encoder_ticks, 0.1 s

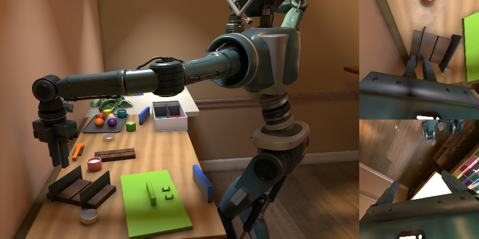R joints -1 121 29 125 -50 92 -136, 296 -293 1160, 0 0 -100, 0 100 0, 110. L joints 80 91 -84 57 -87 86 -110, 303 722 951, 0 -1 -100, -97 -25 0, 20. Torso joints 403. Base. Camera -430 1154 1332, 57 -76 -32, -81 -59 -2
2037,3420,2378,3471,1484,3095,503,110,2955,3082,1091,2697,1057,3031,802,20,403,0,0,2048

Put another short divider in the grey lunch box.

2037,3420,2378,3471,1483,3096,503,110,2939,3072,1080,2675,1070,3009,791,20,403,0,0,2048
